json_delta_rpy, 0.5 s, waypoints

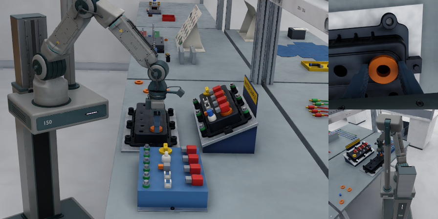R 507 235 75, 0 0 -100, 83 -56 0, 44. Base. Camera 1840 -727 780, -75 56 -36, 59 81 3

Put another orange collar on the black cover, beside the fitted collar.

{"arm": {"position": {"x": -0.8, "y": 0.5, "z": 12.7}, "grip": 0.52}}
